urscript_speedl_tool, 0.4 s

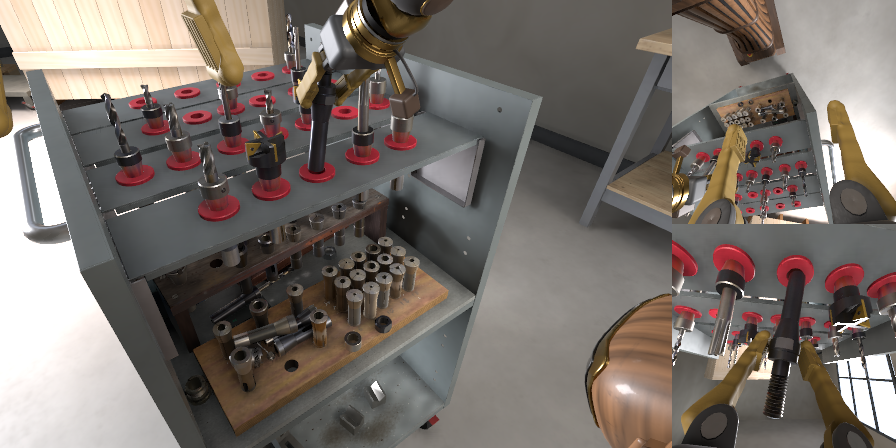R -20 191 526, -46 71 53, -84 -16 -52, 33. L -115 69 212, 1 100 -2, -82 0 -57, 100. Camera 654, -1 62 79, 100 2 0

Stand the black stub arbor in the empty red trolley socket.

speedl(in_tool([0.005, -0.013, 0.004, 0.00, 0.00, 0.00]), a=5) # right
rq_move(195) # right
speedl(in_tool([0.000, 0.000, 0.000, 0.00, 0.00, 0.00]), a=5) # left
rq_move(0) # left
